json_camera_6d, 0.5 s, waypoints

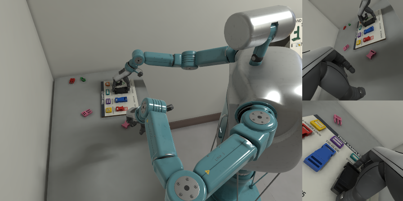R -174 -65 1295, -2 74 67, -99 9 -13, 46, tips 15 6 126, 15 90 127, 6 44 69. L -60 113 912, -2 74 68, 70 49 -52, 25, tips 15 -19 124, 15 -75 126, 7 -43 74. Base. Camera 852, 2 -74 -67
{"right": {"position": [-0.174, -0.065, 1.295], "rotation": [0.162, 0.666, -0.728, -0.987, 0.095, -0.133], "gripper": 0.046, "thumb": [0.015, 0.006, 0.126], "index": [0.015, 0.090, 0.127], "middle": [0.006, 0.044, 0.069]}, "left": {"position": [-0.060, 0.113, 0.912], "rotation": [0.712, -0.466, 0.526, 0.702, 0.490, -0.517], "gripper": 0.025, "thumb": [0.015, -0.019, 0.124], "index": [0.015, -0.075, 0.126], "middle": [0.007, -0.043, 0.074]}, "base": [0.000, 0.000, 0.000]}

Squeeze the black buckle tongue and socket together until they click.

{"right": {"position": [-0.151, -0.089, 1.265], "rotation": [0.170, 0.665, -0.727, -0.985, 0.100, -0.138], "gripper": 0.060, "thumb": [0.015, -0.004, 0.124], "index": [0.015, 0.097, 0.125], "middle": [0.006, 0.044, 0.074]}, "left": {"position": [-0.059, 0.112, 0.912], "rotation": [0.712, -0.465, 0.526, 0.702, 0.490, -0.517], "gripper": 0.025, "thumb": [0.015, -0.019, 0.124], "index": [0.014, -0.075, 0.126], "middle": [0.007, -0.044, 0.073]}, "base": [0.000, 0.000, 0.000]}
